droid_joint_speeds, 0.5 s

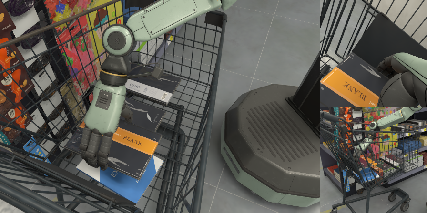R joints 6 48 20 39 -51 -74, 770 38 621, -1 2 -100, 68 73 0, 115, tips 19 -17 144, 27 135 142, 5 134 144, -16 133 142. Torso joints 545. Camera 793 431 1227, -22 -59 -78, -94 35 0

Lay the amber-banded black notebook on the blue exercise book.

[0.00, -0.04, 0.10, -0.03, -0.05, 0.05, 0.00, 0.000, 0.000, 0.000, 0.000, 0.000, 0.000, 0.001, 0.000, -0.002, 0.000, 0.001, 0.000, -0.042]
